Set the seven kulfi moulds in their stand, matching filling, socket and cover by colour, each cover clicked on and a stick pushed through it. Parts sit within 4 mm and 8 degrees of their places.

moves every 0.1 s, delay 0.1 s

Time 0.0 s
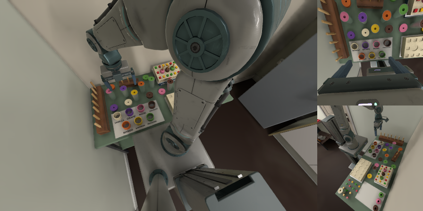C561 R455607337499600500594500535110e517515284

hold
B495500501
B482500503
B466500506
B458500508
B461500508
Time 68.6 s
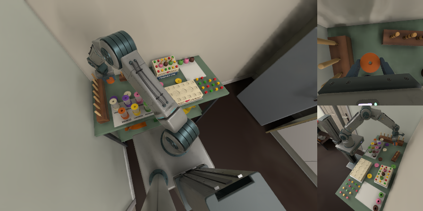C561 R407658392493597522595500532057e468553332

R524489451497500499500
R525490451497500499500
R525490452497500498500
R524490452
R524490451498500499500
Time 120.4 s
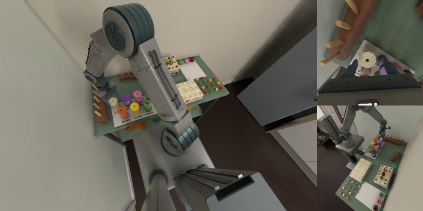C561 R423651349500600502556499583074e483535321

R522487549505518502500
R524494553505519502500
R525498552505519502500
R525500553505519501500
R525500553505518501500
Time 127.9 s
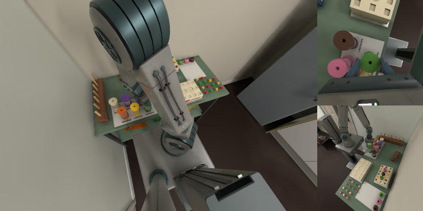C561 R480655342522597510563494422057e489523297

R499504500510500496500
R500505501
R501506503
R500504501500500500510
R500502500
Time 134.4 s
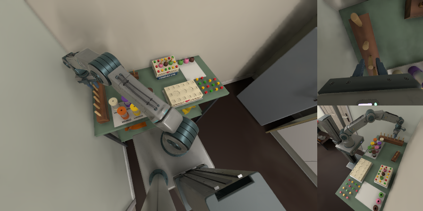C561 R382657375500600500599500515033e452571328

hold
hold
hold
hold
R501489500
R501477500
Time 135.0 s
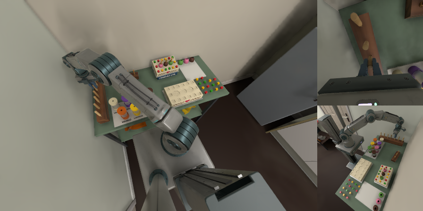C561 R382656375500600499599500515013e452571329

R500465500
R503460500
R518465499
R536473499
R549481498
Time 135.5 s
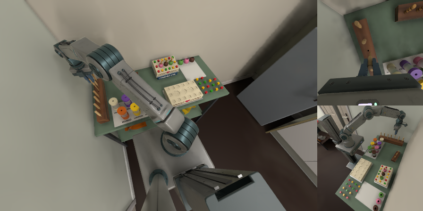C561 R387639375500600500599500515013e456562327

R555486497
R557489497
R558490497
R558491497
R558492497
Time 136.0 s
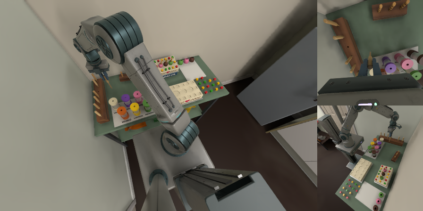C561 R416633373500600500599500515013e475539321

R558492498
R557492498
R557492497
R557492497
R558492497
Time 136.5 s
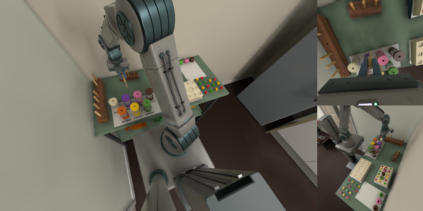C561 R447628372500600500599500515013e493526314

R557493497
R555496497
R551498498
R538502499
R523504499
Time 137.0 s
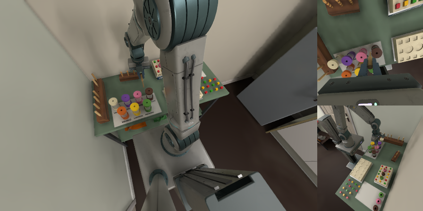C561 R475626370500600500599500515013e508520305

R510504499
hold
hold
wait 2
R505506495
R510512490
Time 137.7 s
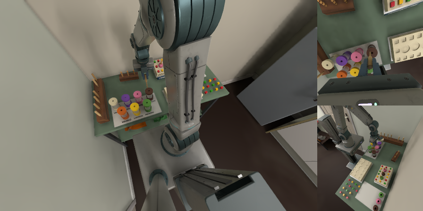C561 R479627370500600500599500515013e510519304

R508514492
R503514497
R500518500500499500500
R500523500
R500527500
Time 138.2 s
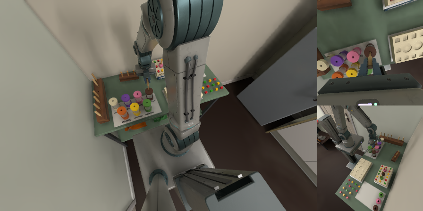C561 R482635367500600500599500516013e509519306

R500529500
R500526500
R500522500
R500517501
R500512500
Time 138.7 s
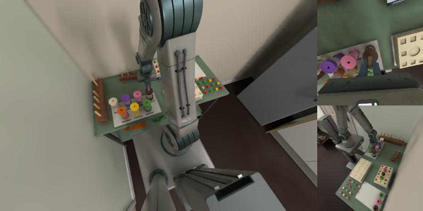C561 R482648367500600500599500516013e505523314

R500509500
hold
hold
hold
R500505500
R500502500
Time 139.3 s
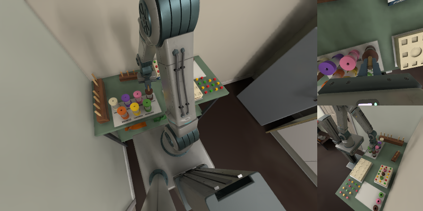C561 R482649368500600501599500516013e504524316

R500501500
R500501500500500500517
hold
hold
hold
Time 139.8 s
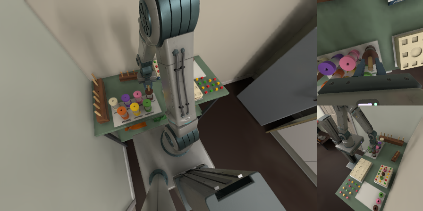C561 R482649367500600500599500516030e505524315

R500497500
R500488500
R500477500500500500504
R498462500
R493451500500499500500
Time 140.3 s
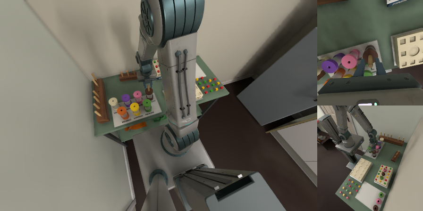C561 R482645367500600500599500516034e506522312

R480452499500498500500
R465462498500497500500
R452479498500497500500
R446494497500498500500
R443505496499498500500
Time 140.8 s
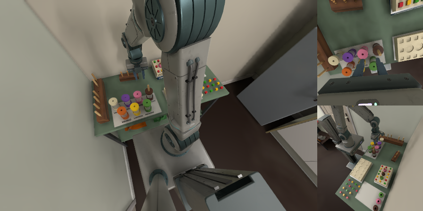C561 R468624367500600501598500520034e508519303

R443510497500497500500
R444513497500497500500
R446515497500497500500
R445515497500497501500
R445515497500497501500
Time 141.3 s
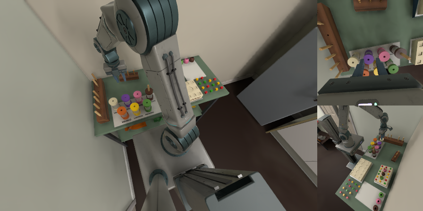C561 R439629365501600500597499524034e492526312

R445515497
R445515497501497500500
R445515497501497500500
R445515496500497501500
R448514497500498501500
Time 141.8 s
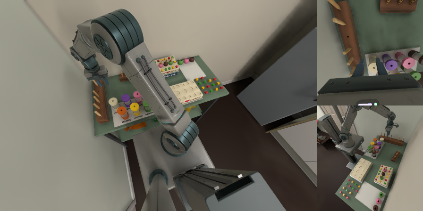C561 R409637363501600500596499529034e474539319

R452513498500498501500
R464510498500498501500
R477506498
R490502500
hold
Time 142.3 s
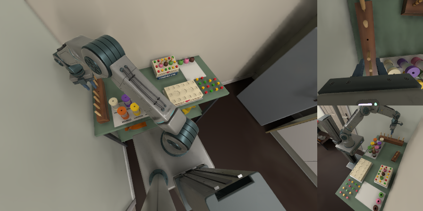C561 R388643362500600499595500532034e460553321

hold
hold
hold
hold
R501510497
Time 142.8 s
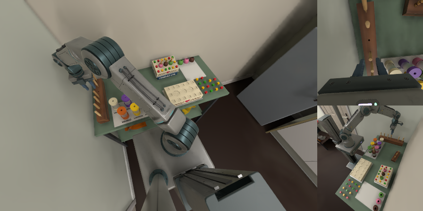C561 R387643362500600500595500532034e459554321

R503520495
R502527496
R501527499
R501523500
R500514500
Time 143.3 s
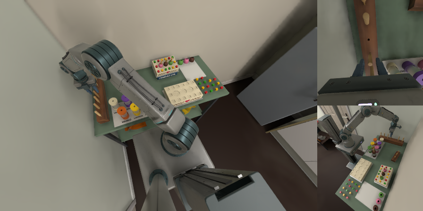C561 R387654360500600500595500532034e457556322

R500506500
R500503500
hold
hold
R500499500501500500474
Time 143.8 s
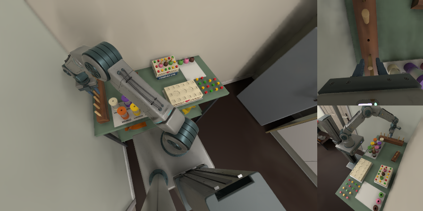C561 R387657361500600500595500532034e456558323

hold
hold
hold
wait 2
R501490500
R501478500
